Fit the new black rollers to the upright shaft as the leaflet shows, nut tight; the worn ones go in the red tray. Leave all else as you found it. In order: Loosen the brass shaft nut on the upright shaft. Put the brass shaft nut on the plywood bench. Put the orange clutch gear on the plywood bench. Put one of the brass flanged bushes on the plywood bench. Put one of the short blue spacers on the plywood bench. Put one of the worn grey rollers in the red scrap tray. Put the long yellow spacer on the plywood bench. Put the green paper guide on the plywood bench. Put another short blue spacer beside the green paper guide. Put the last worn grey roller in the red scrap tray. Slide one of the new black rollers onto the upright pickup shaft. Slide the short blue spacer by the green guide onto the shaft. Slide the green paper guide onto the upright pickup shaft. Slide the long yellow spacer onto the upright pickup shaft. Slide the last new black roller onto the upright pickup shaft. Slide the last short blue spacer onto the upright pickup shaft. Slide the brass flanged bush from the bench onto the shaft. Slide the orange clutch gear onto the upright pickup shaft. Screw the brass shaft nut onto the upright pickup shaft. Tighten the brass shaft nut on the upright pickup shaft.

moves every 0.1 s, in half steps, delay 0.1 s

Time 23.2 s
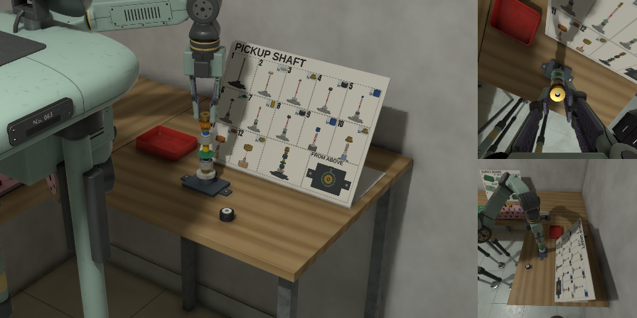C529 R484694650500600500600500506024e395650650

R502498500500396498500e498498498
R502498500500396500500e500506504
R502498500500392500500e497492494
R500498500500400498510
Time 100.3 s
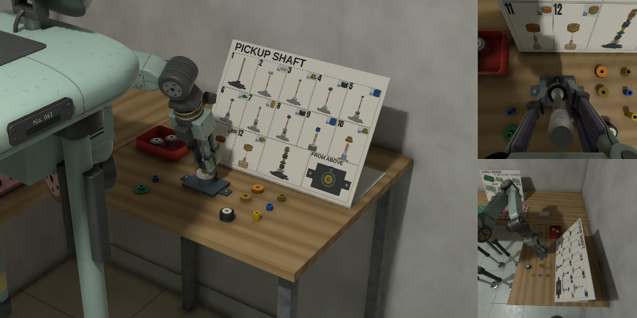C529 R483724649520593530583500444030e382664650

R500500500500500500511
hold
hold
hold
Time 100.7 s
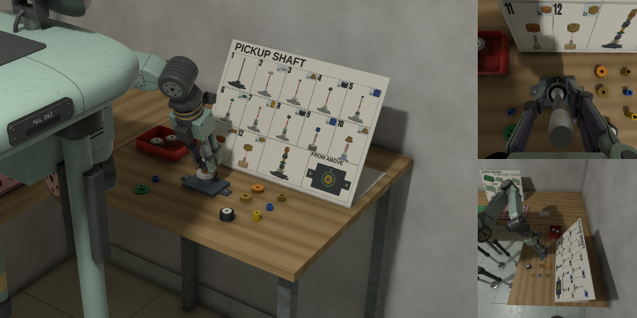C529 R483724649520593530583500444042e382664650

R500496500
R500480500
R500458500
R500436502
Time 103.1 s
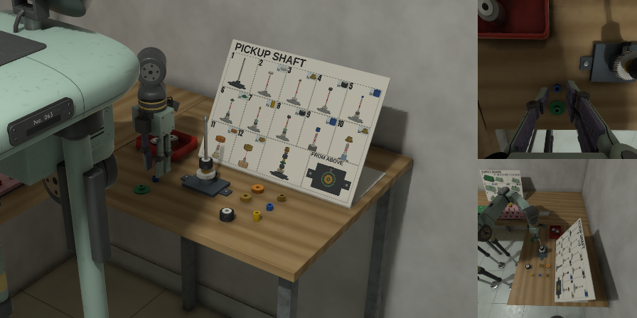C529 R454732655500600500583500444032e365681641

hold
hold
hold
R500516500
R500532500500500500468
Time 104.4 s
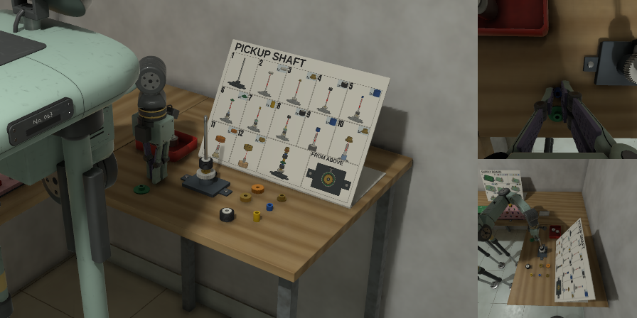C529 R454737655500600500583500444013e365683641

R500472500
R502444500
R504418500
R508400499e512430497
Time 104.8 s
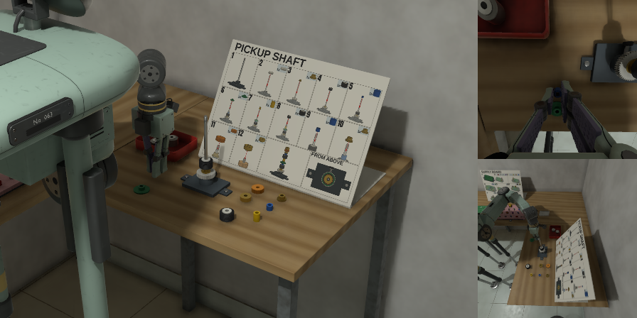C529 R454728655500600500583500444013e366678641

R514392497e519408492
R520392496e526418496
R526394496
R534400495
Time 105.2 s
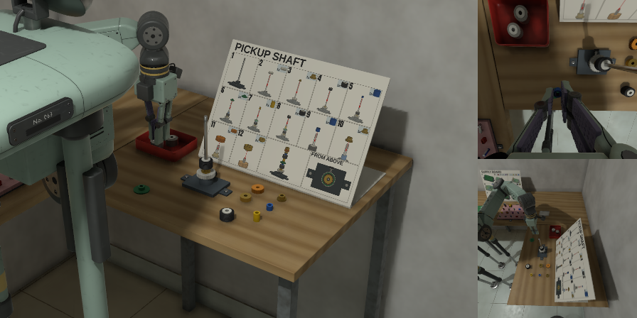C529 R458705654500600500583500444013e371660640

R550408493
R567420490e571452528
R585454486e582468537
R595486485e586472534
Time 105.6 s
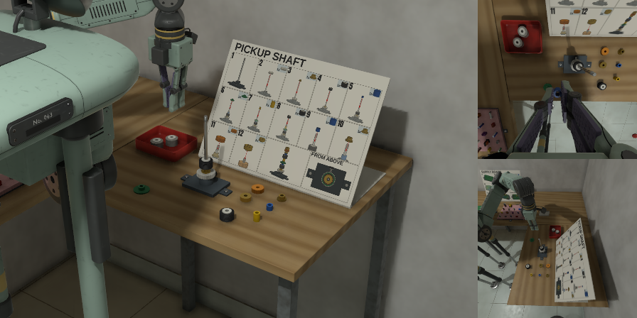C529 R470686652500600500583500444013e386650645

R577514487e565486526
R549528491
R522524496
hold
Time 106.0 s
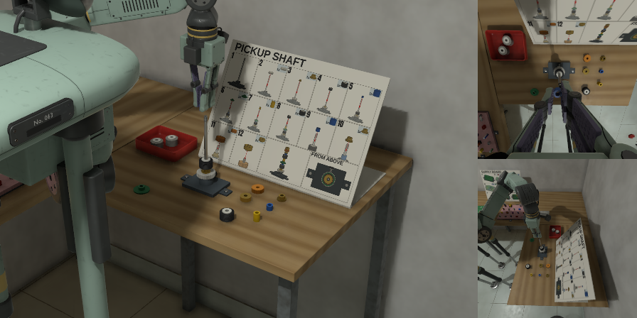C529 R484689650499600500583500444013e396648650

hold
hold
R500504502
R500508502
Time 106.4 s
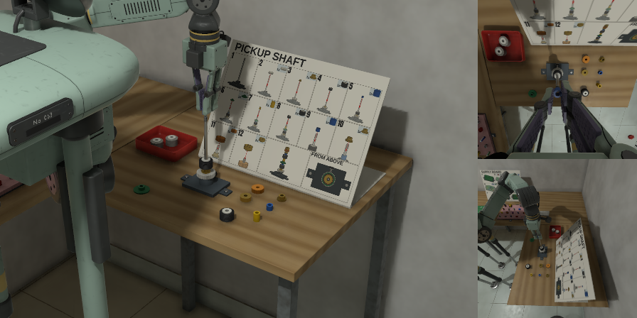C529 R484690650500600500583500444013e396649650

R500516500
R500520500
R500512500
hold
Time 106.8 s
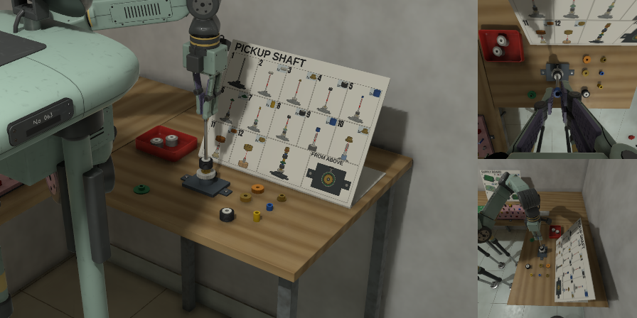C529 R484693650500600500583500444013e395650650

R500500500
hold
R500504500
R500520500
R500542500
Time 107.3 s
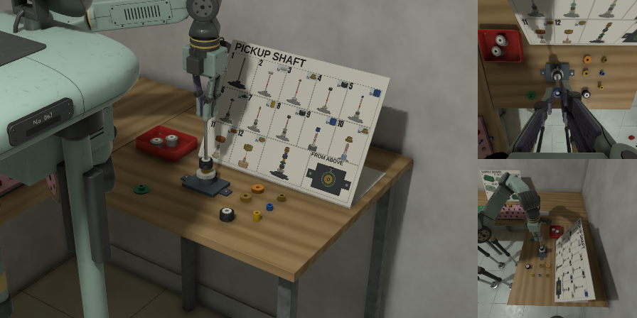C529 R484696650500600500583500444013e395651650

R500568502
R500584502
R500582500
R500574500
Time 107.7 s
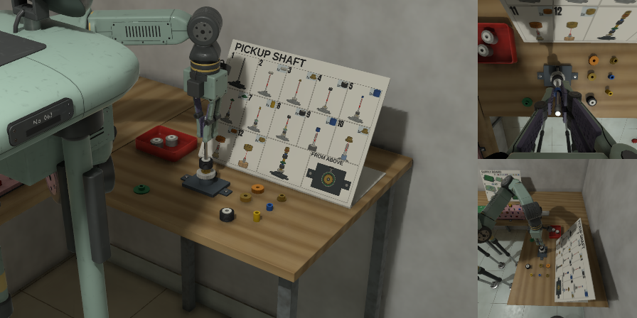C529 R484711650500600500583500444012e394657653

R500552500
R500532500
R500512500
R500502500
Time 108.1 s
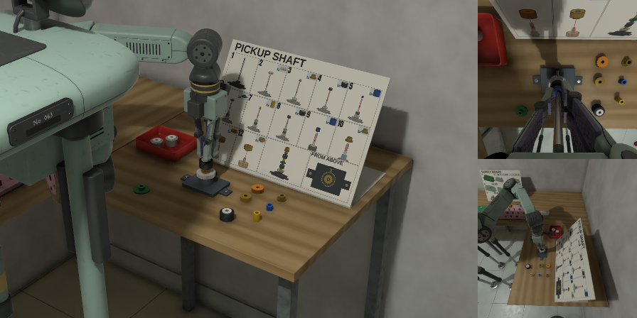C529 R484719650500600500583500444012e394660654

hold
R500502500
R500502500500500500512
hold
hold
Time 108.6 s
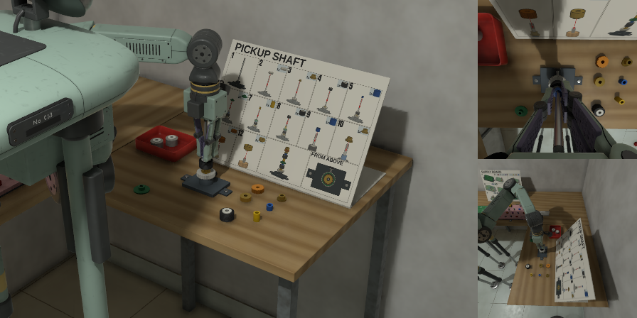C529 R484719650500600500583500444019e393660654

hold
R500496500
R500476500
R500450500
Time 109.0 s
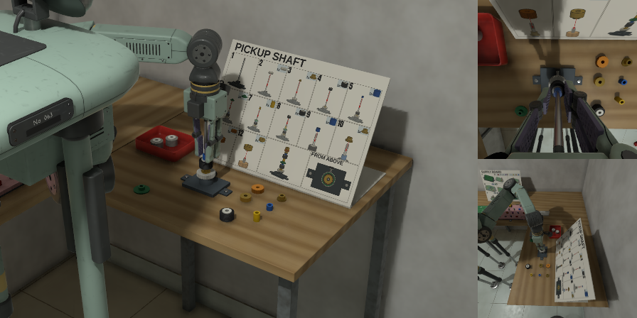C529 R484715650500600500583500444025e393659654

R500424500
R500410500
R500404500
R494412499500500500508e505472487
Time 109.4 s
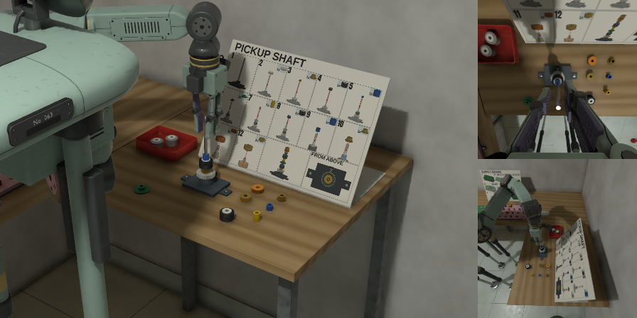C529 R484699650500600500583500444025e394651650

R467430493
R435454488
R408486486
R398522485
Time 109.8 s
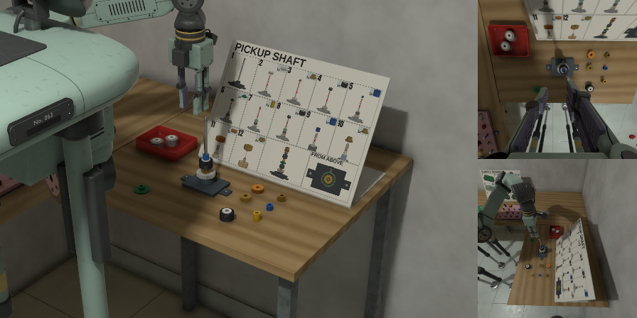C529 R471688648501600501583500444033e384651645

R406556487
R420576487
R435592490e432550460
R445602491e437534452
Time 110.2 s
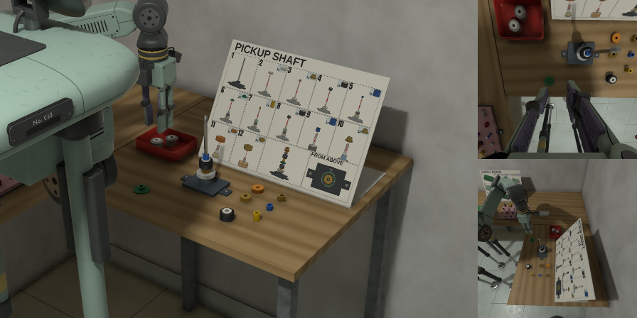C529 R452706645500600500583500444033e365663636

R461604494e457536466
R473606494
R486594497
R494574499
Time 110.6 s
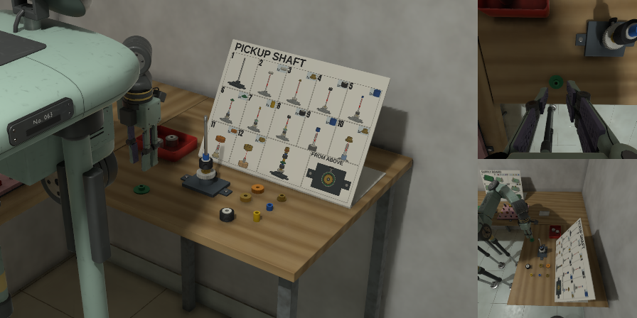C529 R447728644500600500583500444033e358672631

R498548498
R500518500
R500504500
hold
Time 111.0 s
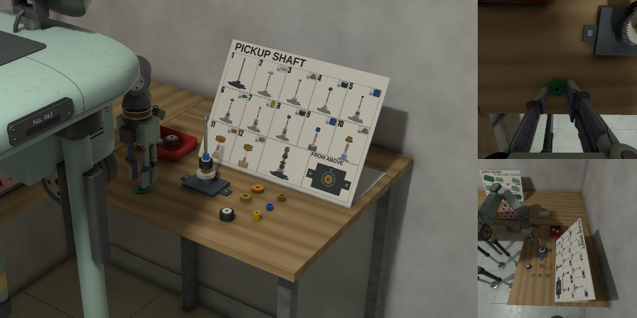C529 R447732644500600500583500444033e357675631

hold
R500518500
R500534500500500500467
R500528502
hold
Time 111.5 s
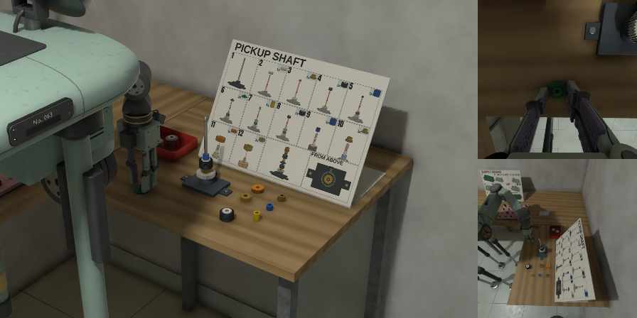C529 R447737645500600500583500444027e357677632

hold
hold
hold
hold
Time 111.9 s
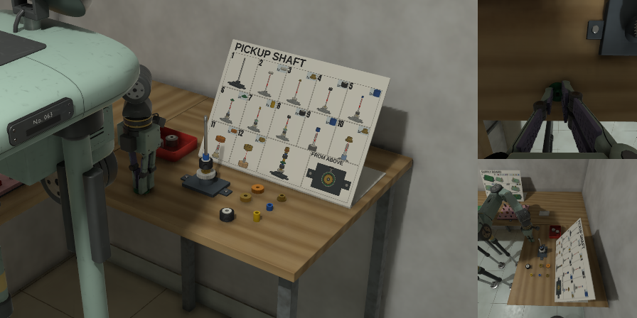C529 R447737645500600500583500444014e357677632

hold
R500496500
R500470500
R500440500
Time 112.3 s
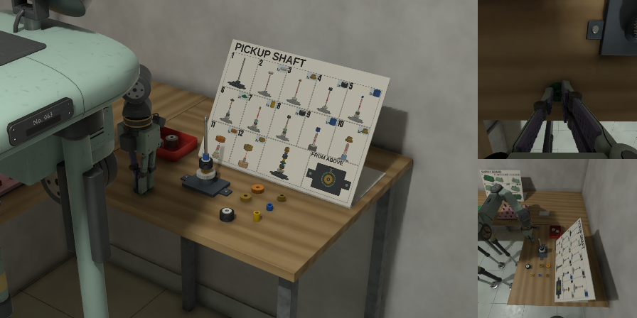C529 R447736645500600500583500444014e357676632

R508414501
R516398502
R526392504
R535394505
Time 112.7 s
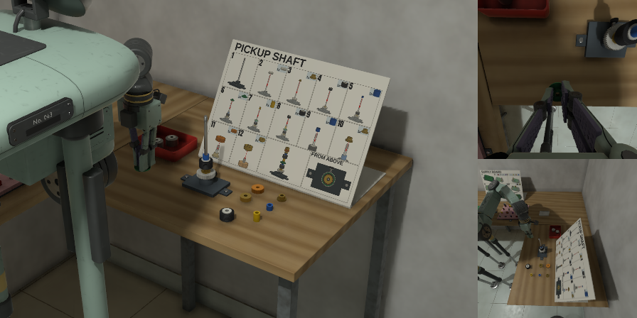C529 R449717645500600501583500444014e361665632

R545394506
R553400507
R567410510
R580426513
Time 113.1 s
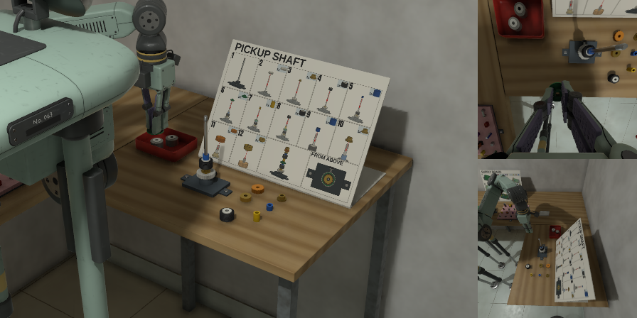C529 R459694646500600500583500444014e374651638

R594454515e592460544
R602482517e600496561
R580512513e577516551
R553530507
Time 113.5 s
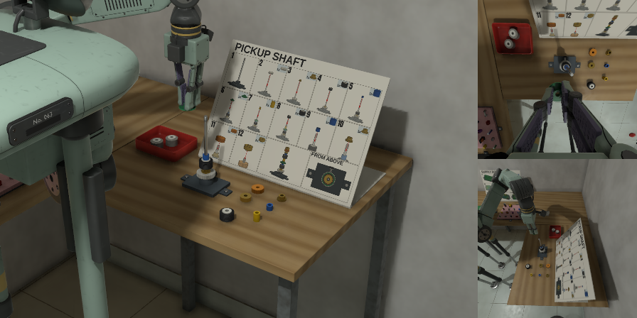C529 R479686649499600500583500444014e393648648

R524522504
hold
R500502500
hold
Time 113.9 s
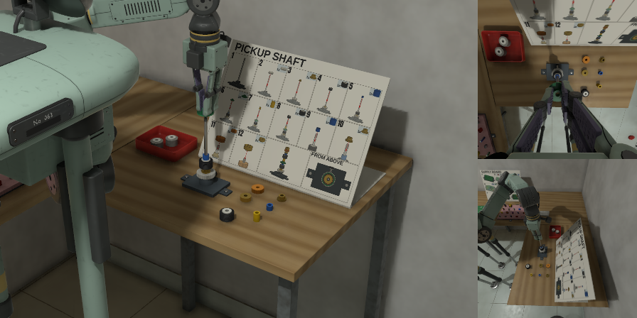C529 R484690650500600500583500444014e395649649

hold
R500504502
R502508502
R502514502
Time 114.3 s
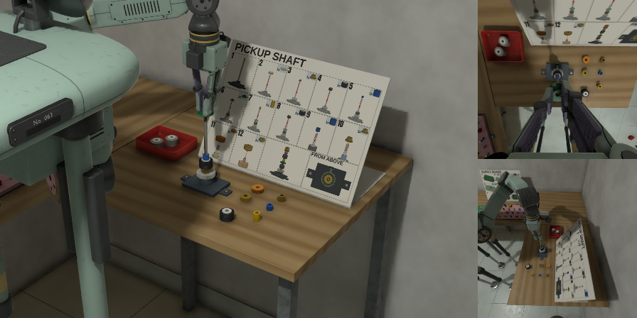C529 R484691650500600500583500444014e395649650

R500518500
R498512500
hold
R500500500
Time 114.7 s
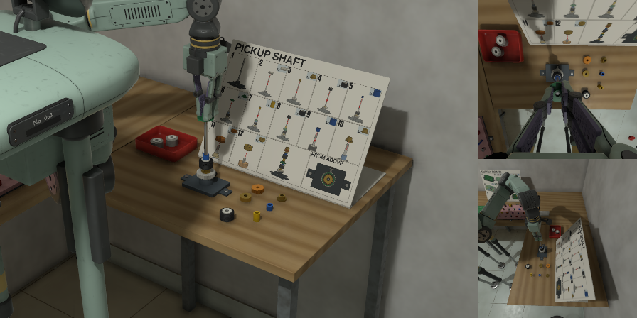C529 R484693650500600500583500444014e395650650

hold
R500506500
R500530500
R500558500
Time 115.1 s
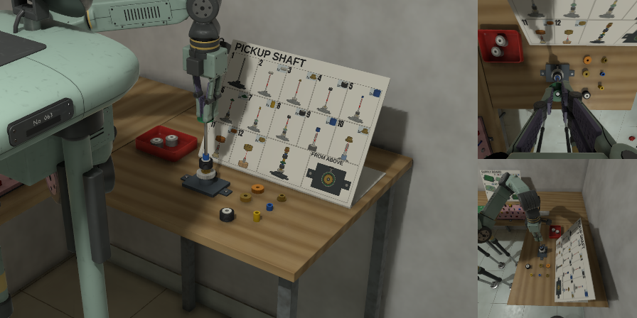C529 R484696650500600500583500444014e395651650

R500582500
R500592500
R500572500
R500546500
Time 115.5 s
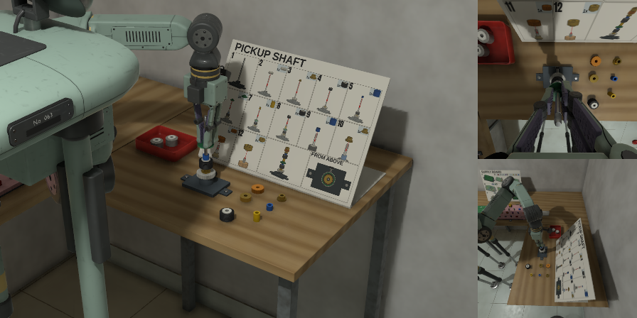C529 R484714650500600500583500444014e394658653

R500520500
R500506500
hold
hold
R500500500500502500512
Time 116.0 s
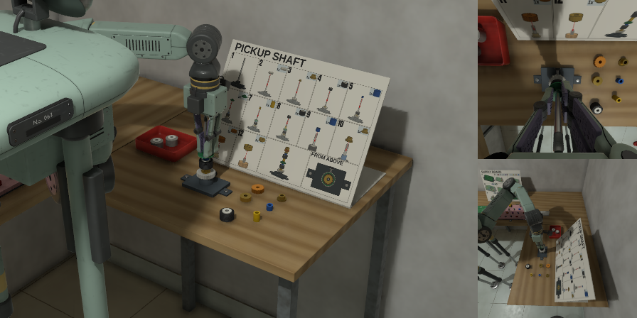C529 R484716650500600500583500444014e393659653

hold
hold
hold
hold
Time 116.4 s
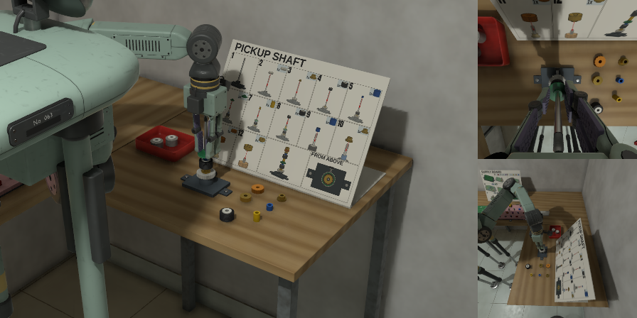C529 R484716650500600500582500443026e393659653

hold
R500490500
R500470500
R500444500
R500424500
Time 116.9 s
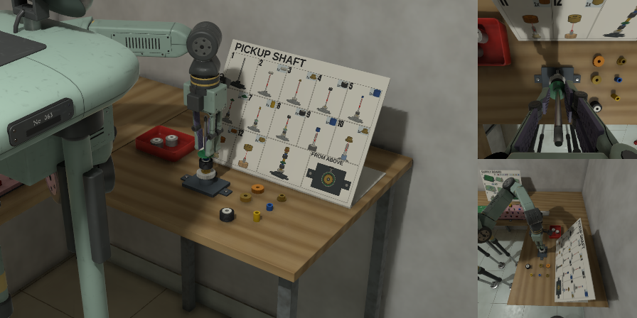C529 R484710650500600500582500443026e394656652

R500416498
R500416498
R511424487498500500506
R529440463e541486510
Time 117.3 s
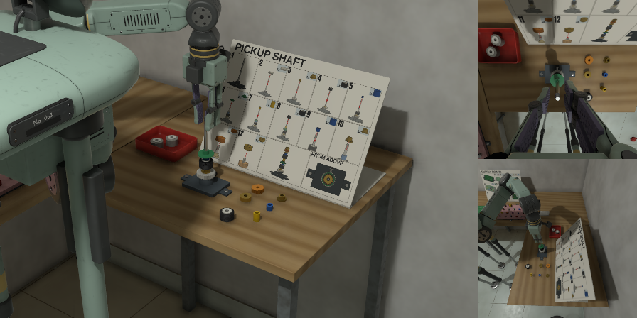C529 R485692649501600500582499443026e396649650

R547468441e561502524
R558498428e568494518
R559524424e574504521
R559542426e579520527
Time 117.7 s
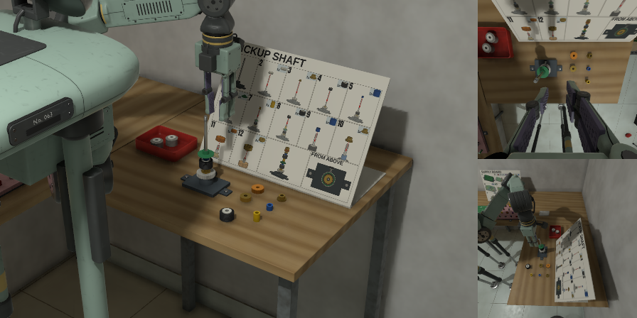C529 R494689636500600500582500443032e410648654

R554558435500500500500e570518522
R548568437e570530522
R545576442e571546526
R540584452e558544521
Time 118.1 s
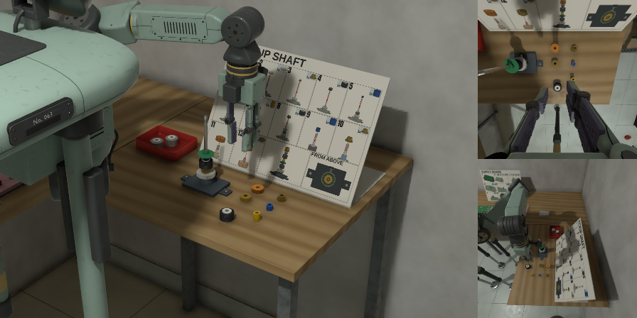C529 R507704620499600500582501443032e426655659

R532592461e549536513
R521594472
R512588483
R505572493
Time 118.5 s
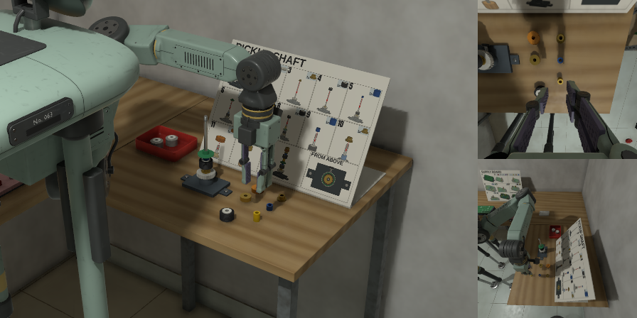C529 R512724614499600500582501443032e435662661

R502552498
R500526500
hold
hold
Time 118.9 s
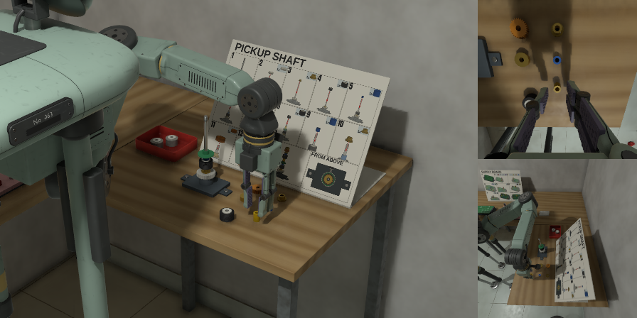C529 R512731613500600500582500443032e436665662

R500500500
hold
hold
R500522502
R500542502500500500468
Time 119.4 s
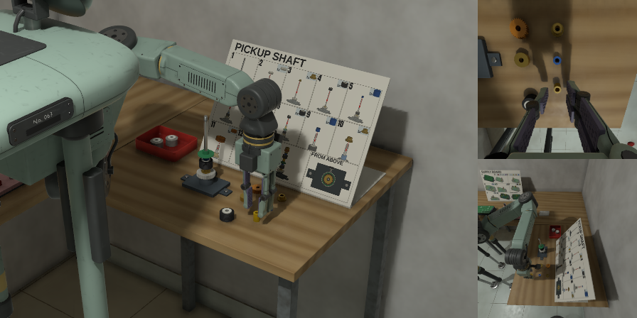C529 R512733614500600500582500443032e436666662

R500534500
hold
hold
hold
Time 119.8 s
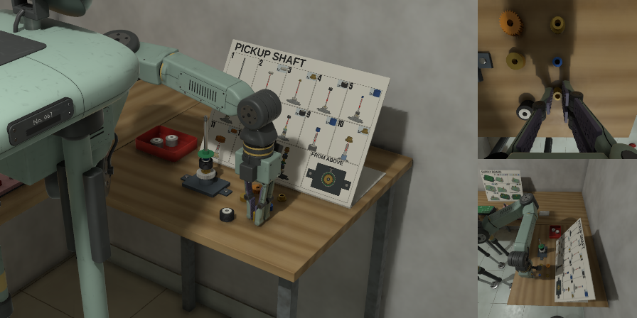C529 R512737614500600500582500443013e436668663

hold
hold
hold
R500496500
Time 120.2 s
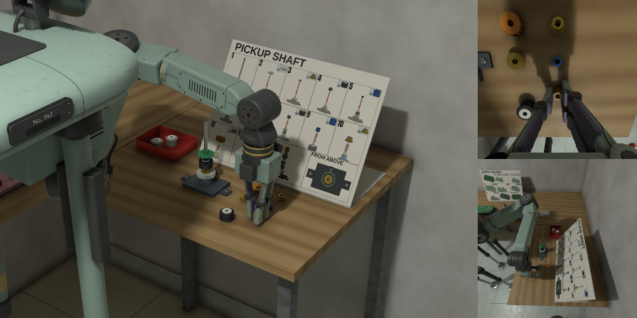C529 R512737614500600500582500443013e436668663

R500474500
R498448502
R493422507
R489408515e475468492
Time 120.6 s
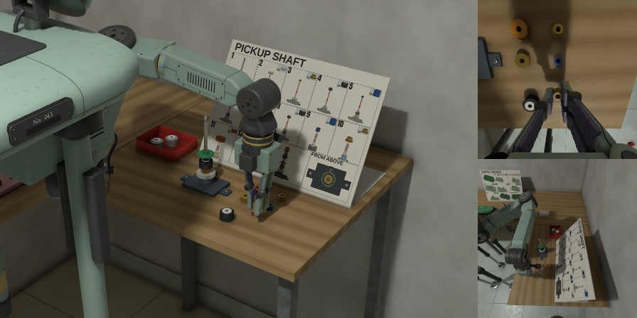C529 R511724615501600500582500443012e434663661

R482404526e463472493
R473404535e457470490
R468410539e453474490
R464416544e453480490
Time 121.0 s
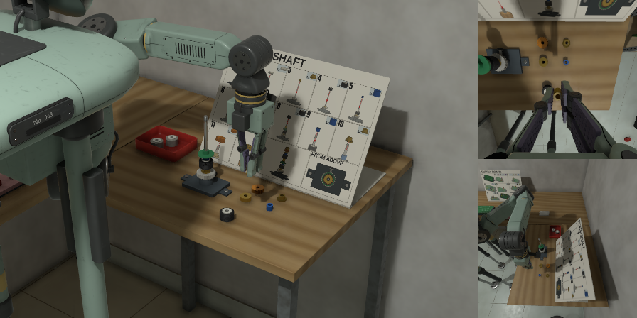C529 R506706621501600500582499443012e425657660

R461420552
R457424556
R450432563
R444450568
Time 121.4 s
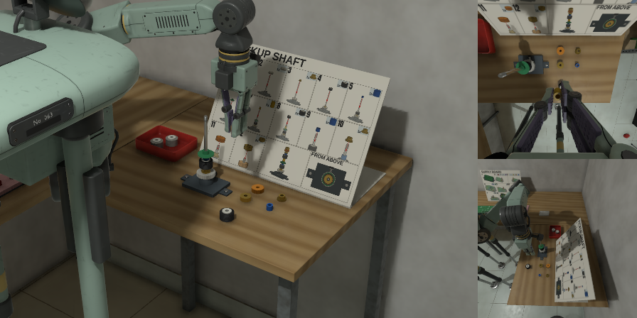C529 R495688635501600500582499443012e413654657

R441472576
R441496576e432502482
R455518556e444500483
R473528535e465510493
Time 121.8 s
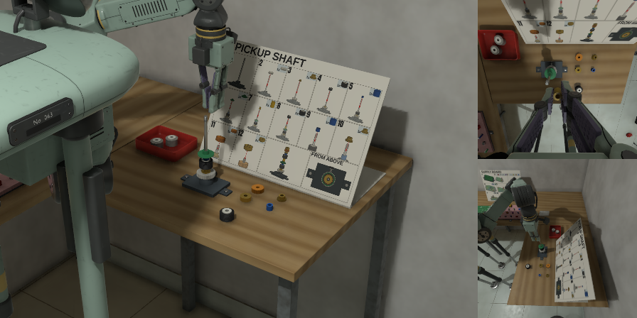C529 R485688649500600500582500443012e400656655

R489522515
R497510506
hold
hold
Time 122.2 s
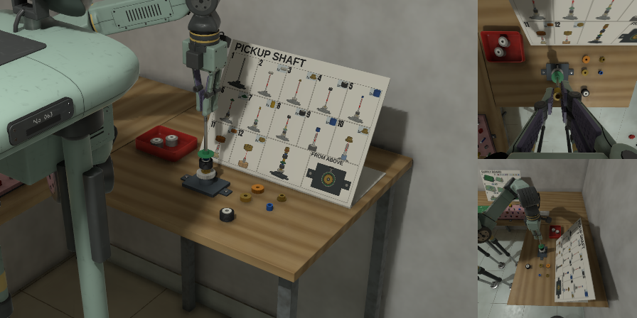C529 R484690650500600500582500443012e398657655

R502502500
R502506498
R502514498
R500518500
R500512500
